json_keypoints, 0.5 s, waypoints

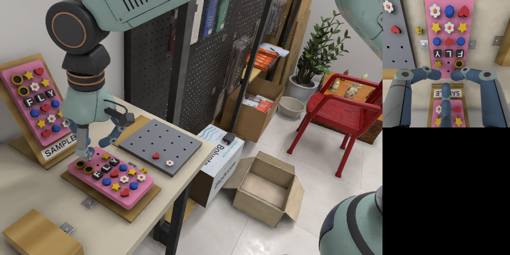R 472 378 70, -1 1 -100, 22 98 1, 21, tips 0 -19 133, 15 9 132, -16 9 132. Base. Camera 71 549 464, 52 -60 -60, -67 -73 15
{"arm": {"points": [473.2, 377.0, 189.6, 467.5, 357.9, 69.5, 476.6, 397.9, 69.7], "thumb": [0.0, -18.9, 132.8], "index": [15.2, 9.3, 132.1], "middle": [-16.5, 9.1, 132.4]}, "base": [0.0, 0.0, 0.000]}

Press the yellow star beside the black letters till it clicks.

{"arm": {"points": [464.8, 358.0, 174.0, 460.9, 346.6, 53.9, 466.5, 371.2, 54.1], "thumb": [0.0, -10.8, 132.1], "index": [8.6, 5.1, 131.2], "middle": [-9.2, 5.2, 131.5]}, "base": [-0.1, -0.1, 0.000]}
